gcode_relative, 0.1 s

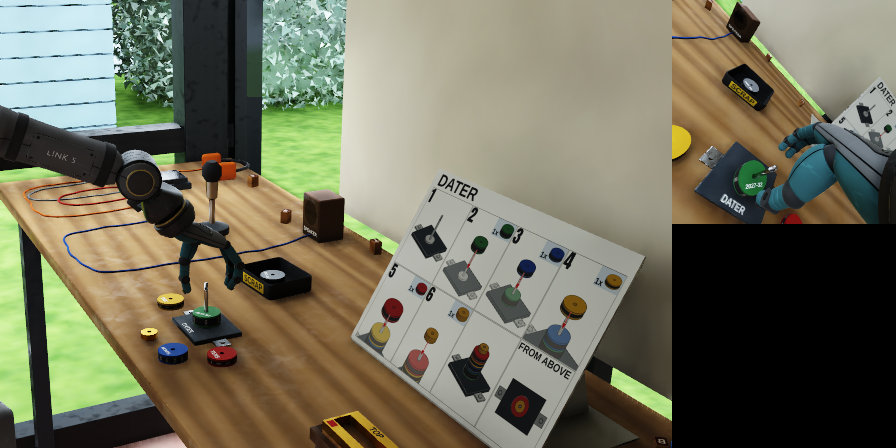R 468 -181 880, 0 -2 -100, 93 -38 1, 55, tips 13 5 105, 20 73 105, 5 73 105. Base. Camera -360 -1284 1459, 67 67 -33, 71 -70 4

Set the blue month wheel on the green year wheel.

G91 G1 X-16.8 Y-7.7 Z6.0 A0.0 B0.0 C0.0 S55.5
